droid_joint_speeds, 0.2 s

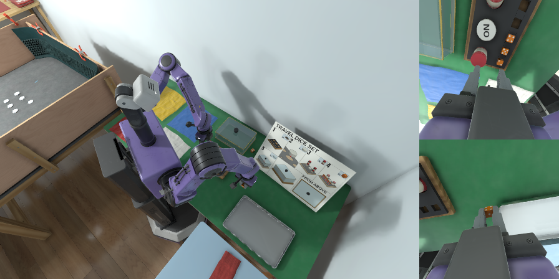R joints 161 9 -6 131 -5 -35 -8, 382 -292 90, 0 0 -100, 36 -93 0, 18. L joints 124 22 67 125 -45 -78 52, 319 17 126, -1 0 -100, -88 -47 1, 41. Torso joints 678. Base. Camera 76 -567 1146, 23 49 -84, 87 -48 -4

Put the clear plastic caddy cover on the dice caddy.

[0.02, -0.20, 0.29, 0.18, 0.11, 0.14, 0.19, 0.86, -0.06, -0.03, -0.10, -0.57, 0.18, -0.21, 0.10, 0.53, 0.005, 0.000, 0.000, 0.00]
